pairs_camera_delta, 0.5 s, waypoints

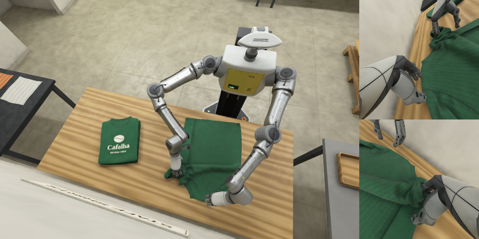R 10 309 1174, 21 34 92, -12 94 -32, 54, tips 13 16 134, 24 85 135, 7 87 136, -11 86 131. L 208 462 1050, 6 45 89, 99 -16 1, 45, tips 14 -20 134, 25 -82 135, 7 -82 136, -11 -81 131. Base. Camera 1220, -6 -45 -89

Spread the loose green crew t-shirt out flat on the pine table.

R: position x=-1 y=-11 z=-34 rotation rx=-1.4 ry=-0.2 rz=+0.2 grip=-1 thumb thumb_x=+0 thumb_y=+0 thumb_z=+0 index index_x=+0 index_y=+0 index_z=+0 middle middle_x=-1 middle_y=-1 middle_z=-1 ring ring_x=+0 ring_y=+0 ring_z=+0 | L: position x=-1 y=+3 z=+16 rotation rx=-0.9 ry=-6.5 rz=-12.3 grip=-1 thumb thumb_x=+0 thumb_y=+0 thumb_z=+0 middle middle_x=+0 middle_y=+0 middle_z=-1 | base forward=+0 left=+0 turn_left=+0.0
